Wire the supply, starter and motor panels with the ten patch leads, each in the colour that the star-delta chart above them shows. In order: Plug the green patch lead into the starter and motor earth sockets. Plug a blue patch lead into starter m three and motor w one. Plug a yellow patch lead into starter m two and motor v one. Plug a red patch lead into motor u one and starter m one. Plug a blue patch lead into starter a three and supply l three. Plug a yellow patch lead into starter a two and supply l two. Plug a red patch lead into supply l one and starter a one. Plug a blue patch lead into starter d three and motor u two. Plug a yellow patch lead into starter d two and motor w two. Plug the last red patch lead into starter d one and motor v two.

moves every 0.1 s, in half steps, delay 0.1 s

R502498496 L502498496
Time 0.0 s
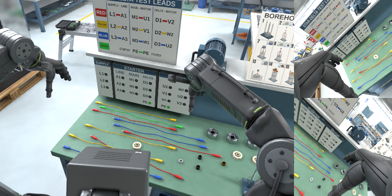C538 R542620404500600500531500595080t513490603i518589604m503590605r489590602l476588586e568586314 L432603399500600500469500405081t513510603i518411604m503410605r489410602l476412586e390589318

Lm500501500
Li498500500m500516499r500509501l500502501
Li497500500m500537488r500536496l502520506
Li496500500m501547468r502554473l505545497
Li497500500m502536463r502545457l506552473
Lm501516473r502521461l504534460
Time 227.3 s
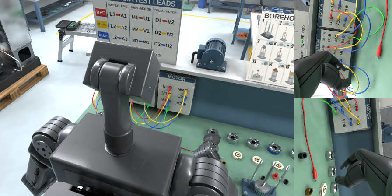C538 R579693418562574527488475596010t513523604i512556606m505537563r492534556l482533550e579685316 L458689458466574559434526430012t513478604i513444606m505464563r492466555l483468550e405690371

R504510505496504499500 L515516501497496503500
R512524511492510501500 L537534503493490504500
R521544518487520500500 L563558505490480508500
R525556525487528500500 L580572507490472508500e640542492
R525560525493536498500e442534547 L584574506493464504500e656538482
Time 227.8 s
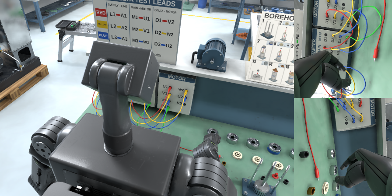C538 R580696420563575521493478597010t513523604i512556606m505537563r492534556l482533550e577687319 L462694458462575554437522425012t513478604i513444606m505464563r492466555l483468550e412693372

R523558524497542499500e414542545 L580570505498458501500
R518552522496542499500e401540551 L563562507497458503500
R512548523490538501500e404532559 L546554512491462505500
R507540521486528502500e431518559 L528544516485472507500
R502532518484518503500 L518532515485482505500
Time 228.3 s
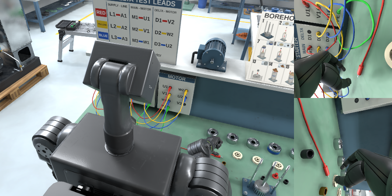C538 R585707424566576502517483597010t513523604i512556606m505537563r492534556l482533550e562694330 L475707460448575540457517411012t513478604i513444606m505464563r492466555l483468550e440697370

R499518511488510502500 L509518510489490504500
hold
R497500499498502501500
R499498498
L497498499
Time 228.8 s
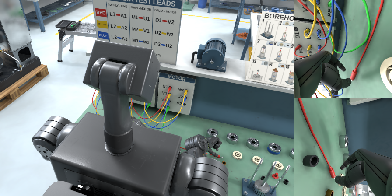C538 R586712427564576488528491596010t513523604i512556606m505537563r492534556l482533550e556695336 L479713462441576527467509406012t513478604i513444606m505464563r492466555l483468550e447696374

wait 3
L497498499
hold
hold
R500508500496500501500 L497508499496500501500
R500518500492502502500 L497516499492498502500
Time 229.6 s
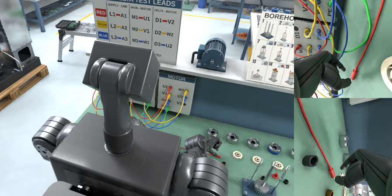C538 R586712427564576488528491595010t513523604i512556606m505537563r492534556l482533550e556695336 L478712462441576527467509406012t513478604i513444606m505464563r492466555l483468550e447696374

R500524500490502503500 L498522501492498502500
R500526500 L500524500494500502500
R499526498 L499526498496500501500
R499524498 L499524498
R497516499 L499518498
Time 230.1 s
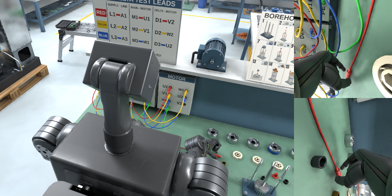C538 R586718427562577484529496595010t513523604i512556606m505537563r492534556l482533550e556695338 L478717462440576524468504405012t513478604i513444606m505464563r492466555l483468550e447696374

R497508499 L499508498
hold
Rt502502501i501496500 Lt501499501i500504500
Rt502505501i501493500 Lt501497501i500506500
Rt502505500 Li500506500
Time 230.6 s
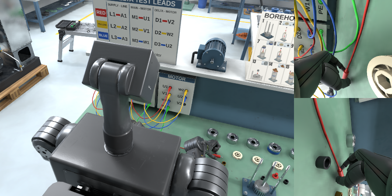C538 R586719427562576484529496596009t511523605i512555606m505537563r492534556l482533550e555695338 L478719462440576523468504405010t511477604i513445606m505464563r492466555l483468550e448696374

Rt502507499i501491499 Lt502495500i501507500
Rt502507499i501490499 Lt502494500i501507500
Lt501494499i501508499
Rt501501500i501493498 Lt501494500i501510498
Rt502505498i502489496m500500499r500500499l500500499 Lt501495499m500500499
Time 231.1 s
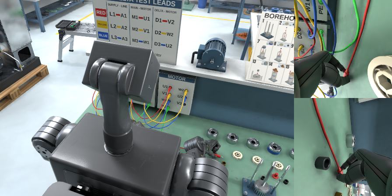C538 R586719427563576484529496596002t511529605i513551607m505537563r492534556l482533550e555695338 L478719462440576524468504405003t511473605i513450607m505464563r492466555l483468550e448696374

Rt502510496i503485494m500500497r500500497l501500498 Lt502490497i502514496m501500498r500500498l500499499
Rt502511496i503484494 Lt502486495i503518493m501500497l500500498
Rm500500497l501500498 Li503518494r500500497
Rm500500497r500500498l501500498 Lm500500497l501500498
Rr500500498 Lr500500498l501500498
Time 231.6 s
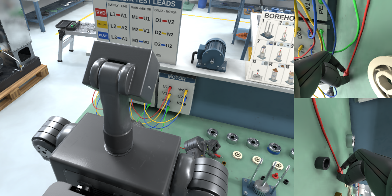C538 R586719427563576484529495596001t512530604i513550606m505537559r492534553l483533548e555695338 L478719462440576524468504405002t511472605i513452607m506464560r492466553l482467548e448696374

Rm500500497r500500498l500500498
Lm500500497r500500498l500500498
Rm500500497r500500498l500500498
hold
R499492496502500499500 L499490496504500499500m500500498r500500498l500500498
R496470495510500499500m500501498r500501498l500501498 L501468496511500496500
R491440484516498497500 L499438484517506494500t502487496i502514495m500500498r500500498l500499498
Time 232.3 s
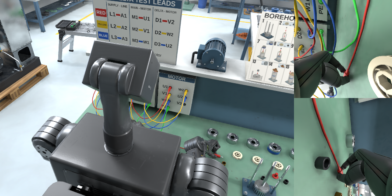C538 R586718427563576485529495596001t512530604i513550606m505537555r492533550l482533545e555695337 L478718462440576524468504405002t511473605i513453606m506463555r492466550l483467545e447696374

R483410468518494496500t501508498i501490497e491506465 L494412464516514492500t502490498i502511497m500499499r499499499e482508464
R476396445515490495500t501507498i501491497r499501500l500501500e482508451 L487398441515522493500i502510497m500499500l500499500e479508442
R469388430511484496500t501509498i501490497m500500501e481506443 L481390424511530496500t502489497i502511496e471508436
R472402433512478498500t502511497i502489496r500501500e479506442 L481402428510536499500t502488497i502512496r500499500e457506451
R477428455513470502500t502512496i502488496m500499500r500501499e492500444 L488426449507540502500t502486496i502514495l500499500e445502474
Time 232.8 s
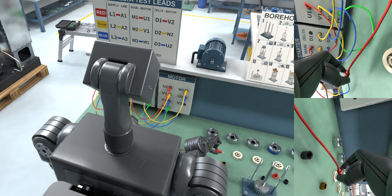C538 R583702420565576496524485596002t512528604i513549606m505538553r491535548l482535543e553696329 L477702455447576538458515410003t511474605i514453606m506463554r491465548l482466544e443698366

R485456480516464505500t502513496i502487496m500500499l500500499e514494445 L497454478508542504500t502485496i502515495m500500499r500499499
R490478501519460506500t502512496 L506476498508542506500t502484495i502516494l500499499
R494492515520456508500i502486495 L510492511509542508500
R495498518522456510500 L509496516506542506500t503484495
R498500520523456511500 L510498518506542506500
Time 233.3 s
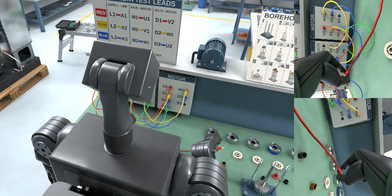C538 R579693417560577521500474597002t512529604i514549606m505538553r492536547l482535543e557695318 L477692450459572556434519427003t511473605i513454606m506462553r491464548l482465543e431698364

R498500520523456511500 L508498518508542506500
R499502521520454510500e593452461 L508498518508542506500
R499502521522454510500e599444469 L508500518508542506500
R499502523522454510500 L509498520506544506500
R498502526523454511500 L511498522506544506500
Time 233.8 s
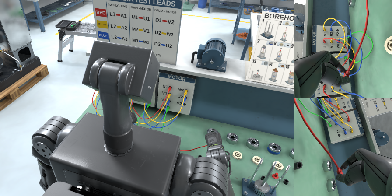C538 R578693423544575549473459587002t512528604i514548606m505538553r492536547l482535543e573688310 L480692455474567570415518451003t511473605i513454606m506462553r491464547l482465543e418695371

R492502534521454512500 L513492527504544505500
R485500545521454512500i501488496 L518484534502542506500
R476498561519454513500 L524472547498542507500e452438604
R466496576519454513500 L529458558494544508500
R458496592517456513500 L535448568489544510500
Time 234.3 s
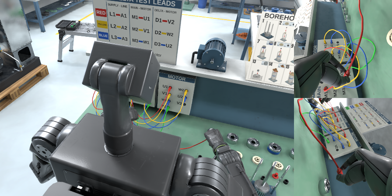C538 R574693432518569570451445567002t512528604i513549606m505538553r492536547l482535543e593674313 L485689461493564576403514480003t511473605i514454606m506462553r491464547l482465543e406687385

R457496598516458511500 L537440574487542511500
R454494604514458512500 L540434577485542513500
R453492608514456510500 L543428581485542513500
R451490607514456510500 L543428579485542511500
R451490602513458508500 L541432573487540511500
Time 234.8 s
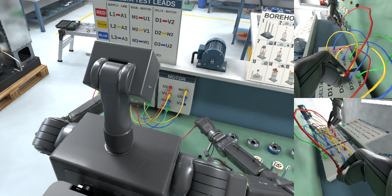C538 R563692454489560579440432542002t512529604i513549606m505538553r492536547l482535543e604656343 L493679476509571570400505508003t511473605i514454606m506462553r491464547l482465543e407670411

R453492587512464504500 L535444562490534508500
R459492568508474504500 L528458548493524504500
R466496551504484501500 L520474536496516501500
R473498540503492501500t503511497i502489496 L513486527498508501500
R478500537t502507498i501493498 L510496524
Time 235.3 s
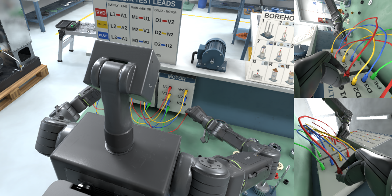C538 R555691470468553579436427523002t512529604i513549606m505538553r492536547l482535543e596651368 L501669488519576562404501529003t511473605i514454606m506462553r491464547l482465543e419659425

R480502534m500500502r500500501l501500501 L508500525t501486496i502514495
R482502529i501494498m500499502r500500502l501500502 L507502521t501490497i502510496
Rm500499503 Lt501491497i502509497m500500501r500500501l500501501
R494498506r500499502 Lm500500502l500501502
Rt500506499i501491498l500499501 Lr500501502
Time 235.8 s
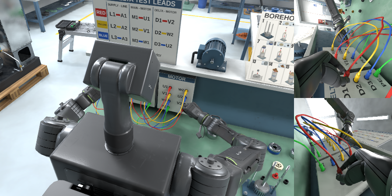C538 R550692478466552578435427521002t513528604i513549606m506537555r492536549l482535544e589652375 L503669494520577561405501531003t511474605i514453606m506462553r492464548l482465543e423657427

Lm500501502
hold
hold
Rt501508498i501491497m500500501
hold
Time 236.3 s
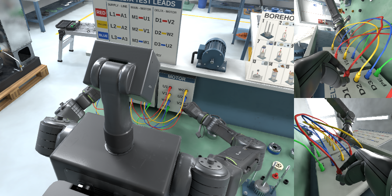C538 R550692479466552578435427521003t512527605i513548606m506537556r492535550l482534545e589652375 L503669494520577561405501531003t511473605i514453606m506463556r492465550l481466545e423657427

L499498498
R499498498498500501500 L502498499500496500500
R500496500 L504498501500490500500
R501496502496500501500 L507498502500486500500
R501496502496500501500 L507498502500486500500
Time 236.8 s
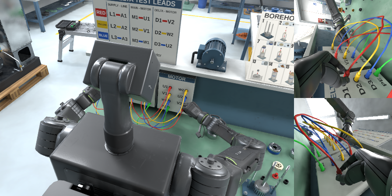C538 R550692479466553578436427522002t512527605i513548606m505537557r492535550l482534545e589652375 L503669494519577561404501529003t511473605i514453606m506463556r492465550l481466545e423657427

R501496504 L506498504500490500500
R502496506 L504498507
R502498508 L502498508
R503498510 L502498508
L502498506
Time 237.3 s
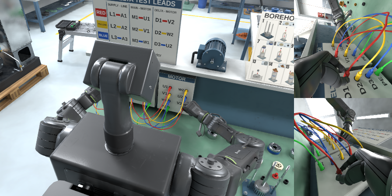C538 R551691480466554577436427523002t512527605i513548606m505537557r492535550l482534545e588651377 L504669496515577562403500523003t511473605i514453606m506463556r492465550l481466545e425657427

hold
Rt501510497i501490497 Lt503491498m500500501r500500501l501500501
Rt502511497i502489497m500500499r500501499
Rt501512497i502488496m500501498l500501499
Rt501513496i502486495r500501498
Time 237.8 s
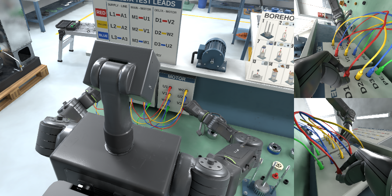C538 R551691481466554577436427523002t512527605i513548606m505537556r492535550l482534545e587651377 L505669497515577562403500523003t511474605i514453606m506464557r492465550l482466545e426656428

R498498501i502487495m500501498l500501498 L499498498500498500500t502489497i501512496m500500499r500500499
R499498503498504501500t501512497i502489496 L500498500t502488497i501513496m500499498l500500499
R499498504 L501500504502498499500r500499498l500500498
R501498508t501514496i502486495r500500499 L502500508m500499498
R501498510499502498500t502516495i503485494 L503500510t502486496r500499498l500499499
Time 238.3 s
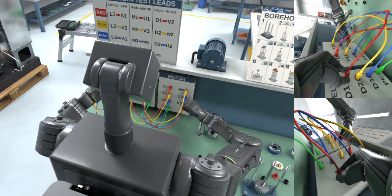C538 R551691482467554577437427524003t512527605i513547606m506538554r492536548l482535543e587651378 L505669497514577562402500522003t511474605i513454606m506463555r492465549l482466545e426656428

Rt502518494i503483493m500500499 Lt502483495i502514495l500499499
Rt501520493i503481492 Lt502481494i503515494m500500499
R499500504t501521492i501480491 Lt502479493i503517493
Rt501522492i500479491 Lt502478492i503519492m500500499
Rt501522492 Lt502477492i500521491r500500499
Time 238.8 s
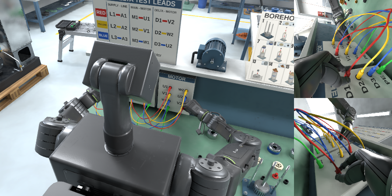C538 R552691483468555577436427525002t513527605i516547606m506538553r492536547l482535543e586651379 L505669498514576563402501522003t512474605i517455606m506462553r492464548l482465543e427656428

Rr500501499 Lt503478492
hold
Lt503482494i502517493
Rt501517494i503484493m500500502r500499501l500500501 Lt501493498i500506498
R499500498t500507497i501496497m500499506r500498505l501498502 Lt500501500i500499500
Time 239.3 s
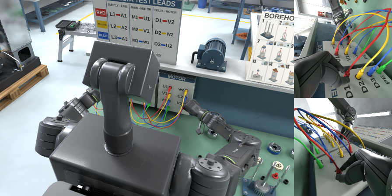C538 R551691483468555577436427525002t513528605i513547606m506538552r492536547l482535543e586651379 L505669498514576563402501522003t511474605i515455606m506462553r492464547l482465543e427656428

Rt500499499i500505499l501498505 Li499499500
Rt500498499i499506499m500500508r500499507l501499506 Lt500502500i500499500
R498498492504502499500t500498500i499505499m499501507l500500504 L496500493504502499500t500502500i500498500
R494498487508504498500i499504500l500500502 L493500485506506500500t500504500i499495500m500500501r500500501l500500501
R492500482510506497500m499501504l500500501 L489502480510510499500t501504499i499493499m500501504l500502502
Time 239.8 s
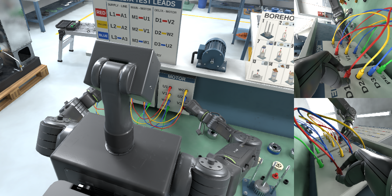C538 R552692483468554578436427525005t513526604i513552605m506536560r492534554l482533549e587651378 L506669498515576563402501522007t511477605i514452606m506462553r492464547l482465543e427656428

R489502478513508496500m500501504 L488502477514514498500t501500499i499495499m500502506r500502505l500501502
R491502478513506496500m500502503 L488502477514514498500t501497499i499498499m500500504r500501503l501501504
R494502481511506496500 L489502480511512496500t501495500m500500502r500502504l500500503
Ri500499500m500501501 Lm500500502r500502503
R499500492i500498500m500501500 Lm500500502r500501503l500500501
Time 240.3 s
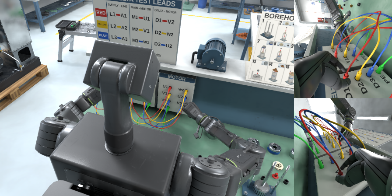C538 R550692480473549583435427522008t512525605i512555605m505537565r492534555l482533550e589656373 L504669495521570568405500530009t512477604i513446605m506463558r492466551l482466547e422659425

Ll500500501
Rm500500499 Lm500500502r500499502l501501502
Rm500500499 Ll500500501
Lm499500502l500500501
Rm500500499 Ll500500501
Rm500499499 L499498496
R497498497m500499499
Rm500499499
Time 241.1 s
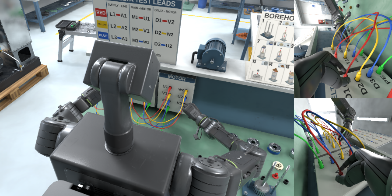C538 R551692479474548584435427521007t512525605i513553605m505537563r492534555l482533550e589656372 L504670494523569568405500531007t512474605i513446605m505464562r492466555l482467550e421659425

L499500496
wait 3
R499496498t500502500i500498500 L499498498t500498500i500502500
R499494498t500505500i500495500 L500496500t500495500i500505500
Rt500505500 Lt500495500
Rt500505500i501495500 Lt500495500i501505500
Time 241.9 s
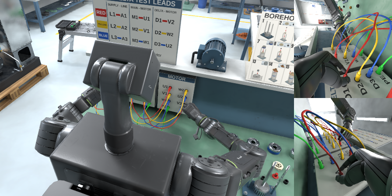C538 R550692479474547584435427521004t513527605i513551605m505536562r492534555l482533550e589656372 L504670494523569568405500531004t512473605i513448605m505464562r492466555l482467550e421660425

Rt500505500i501495500 Lt500495500i501505500
Rt500505500i501495500 Lt500500499i501505500
Rt500504499i500496499 Lt500496498i500504498
Rt500510497i501490497m500500499r500500499l500500499 Lt501491497i501508497m500500498r500500498l501500498
R501498502t501515495i502485494m500500497r500500497l500500498 L501498502t501488496i501509496m501500497
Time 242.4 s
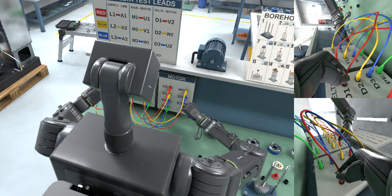C538 R550692479474547584435427521000t513531605i514547606m505536562r492534555l482533550e589656372 L504669494523569568405500531000t513470605i514453606m505463562r492466555l482467550e421659425

R502496506t501515495i503485494l501500498 L501496504t501492498i501505498r500500497
R503496510m500500497l501500498 L503496510t500495499i501504499m500500497l500500498
R507498515m500500497r500500498l501500498 L503498516i501505498m500500497r500500498l500500498
R508502518r500500498l500500498 L505502522t499494498i501506498r500500498l500500498
R509504522 L506502523t499492497i501508497m500500497r500500498l500500498
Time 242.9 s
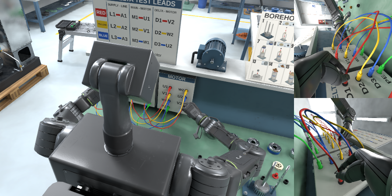C538 R551691479474547584435427521000t514531605i517545606m505536558r492534552l483533547e588656373 L504669495523569568405500531000t514468604i514453605m505463558r492466552l482467547e422659425

R507504521m500500497r500500498l500500498 L505504522t498493498i501506498r500500498
R506504519499502498500 Lt497493498r500499499l500499499
L502506518
Rm500501498r499501498l500501499 Li500506498m500500501
hold
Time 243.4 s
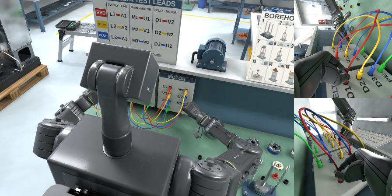C538 R551692480474548584435427521000t517532605i517546606m505536554r492534549l482533545e587656375 L504669496523569568405500531000t515469605i515453605m505463555r492466550l482466545e424658426

hold
R505502515
R507502515m500501500r500501499l500501499
R509500516
hold
hold
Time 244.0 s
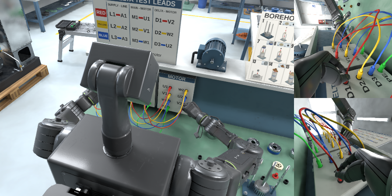C538 R551691480474548584435427521000t517532605i517546606m505538553r491536547l482535543e587655375 L504669496523569568405500531000t515469605i514453605m505463556r492466550l482466545e424658426

Lt496493498
hold
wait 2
R502502506 L501504508
R501500502 L499502504
R499500498 L500502500
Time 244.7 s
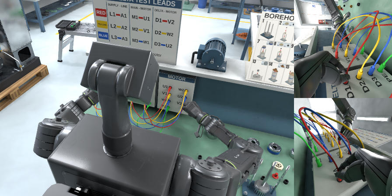C538 R552691481474548584435427521000t516532605i517546606m505538553r491536547l482535543e587655375 L504669496523569568405500532000t514469605i514453605m505463556r492466550l482466545e424658426

R499500496 L499502496t497495498i501505498
Rt498509496i499490496m500499502r500500501l500500501 Lt499498499i500502499
R499498498t497498499i497501499m500498506r500499505l501498503 L499500498t501501500i500499500
Rt498491499i497509499m500500507l501498506 L500498500t501501500i500499500
R503496497t497491500i497510499m500500505r500499506 L499496498t501502500i500498500
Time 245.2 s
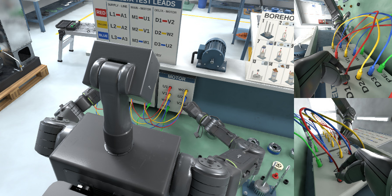C538 R552691481474548584435427522000t514530605i515547606m505536557r492535550l482534545e588655374 L504669496523569568405500531000t514470605i514452605m505463556r492466550l482466545e423659426

R506490487t498491500i497511499m500500505r500499504 L498488492t500503500i500498500
R511484475t499496500i498505500 L492478484t499507500i499494500m500500501r500500501l500500501
R512480454t500499500m500500503l500500501 L481472466t499507500i499492500m500501503r500500502
R511478431r500500501 L467470445500498500500t499505500i499494500m500500504
R505478406 L452470423499494498500t499502500m500500504l500500501
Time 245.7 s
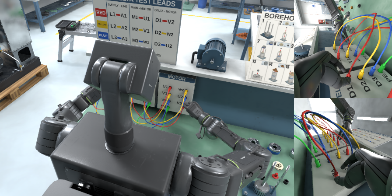C538 R554689477475548584435427522012t512522604i512557605m505536563r492534555l482533549e592655370 L502666494522569568405500531009t514477605i513446605m505464558r492466551l482466546e421658425

R496476386i500499500m500500499 L439472404499490496500m500500502r500500502l500500501
R484476373e554496396 L429474393498486492500m500500502l500500501
R474476370 L425476386495484491500l500500501
R470476369 L421482383492480490500r500500503l500501503
R470478375 L418492384492478488500e397496418
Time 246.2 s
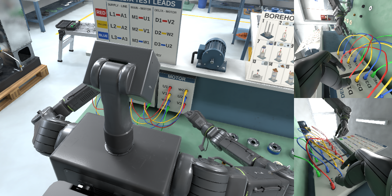C538 R552685453475548584435427522011t512522604i512557605m505536562r492534556l482533550e604654350 L489660474519569570403504523011t513478605i513444605m505464562r492466553l482466547e403660417

R477482392 L414512391492474488500
R485486415 L409536403493474485500
R496494444 L409562422493472485500
R505500471 L413584440494474487500e415474374
R512504492 L415598454492474488500e440492374
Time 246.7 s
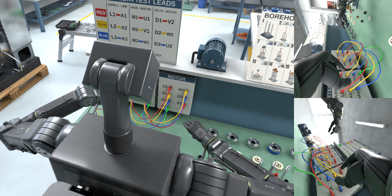C538 R548682435475548584435427522011t512522604i512557605m505536562r492534556l482533550e608653332 L471666454513571569401515504011t513478605i513444605m505464562r492466556l482467550e380657396

R518506505 L419606464492474488500
R520506508 L418604468494474489500
R518504509 L423598471495476491500
R515504508 L433584476496480493500
R510504505 L448564481496484495500
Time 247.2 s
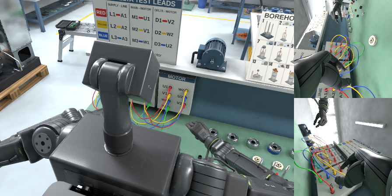C538 R552683436474548584435427521011t512522604i512557605m505536562r492534556l482533550e608652332 L455687448508573568404524486011t513478605i513444605m505464562r492466556l482467550e371658371

R508502504 L467540488497488497500
hold
hold
hold
hold
